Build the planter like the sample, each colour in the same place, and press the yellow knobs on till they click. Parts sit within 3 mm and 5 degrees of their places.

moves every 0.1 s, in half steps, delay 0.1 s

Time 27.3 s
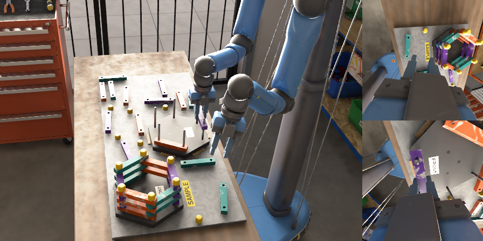C538 R528764584500600501402500482021e571715651 L535728496480596480402481508032e594717555

R500554500
R500542500
R502528500500500500511
R502512500
R500502500
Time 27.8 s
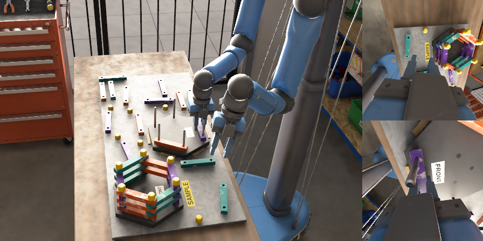C538 R528775584500600500402500482021e571715651 L535728496480596480402481508032e594717555

R500502500
hold
hold
hold
hold
R500470500
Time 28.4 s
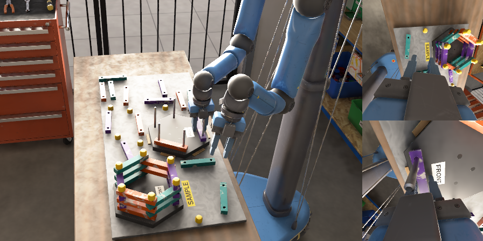C538 R528776584500600500402500482032e571715651 L535728496480596480402481508032e594717555

R500438500
R499416506
R499404514498502500500
R497402528495502503500
R496410546491502506500
